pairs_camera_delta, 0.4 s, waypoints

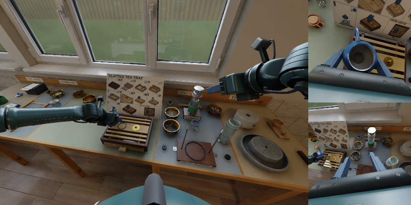R 224 -45 387, -14 6 99, 98 -12 15, 59. L -243 99 654, 9 28 96, 99 10 -12, 88. Base. Head 0 39. Camera 1417, 0 -78 -63

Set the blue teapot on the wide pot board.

R: position x=+0 y=+0 z=+0 rotation rx=-0.3 ry=-0.3 rz=+0.1 | L: position x=+34 y=-4 z=+2 rotation rx=+0.0 ry=+13.4 rz=+10.6 grip=-7 | base forward=+0 left=+0 turn_left=+0.0 | head pan=+0.1 tilt=+0.0
